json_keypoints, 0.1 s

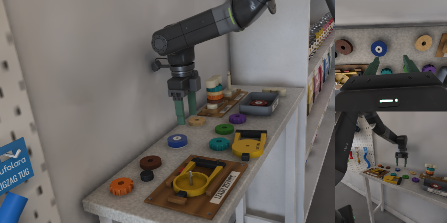R 630 134 74, 0 0 -100, 41 -91 0, 69. Base. Camera -70 715 416, 76 -56 -34, -62 -78 -11
{"arm": {"points": [630.3, 134.8, 193.9, 611.4, 175.0, 73.9, 648.1, 93.8, 74.0]}, "base": [0.0, 0.0, 0.000]}

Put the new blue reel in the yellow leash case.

{"arm": {"points": [631.4, 174.6, 183.1, 613.3, 214.9, 62.9, 649.5, 133.5, 63.2]}, "base": [0.0, 0.2, 0.000]}
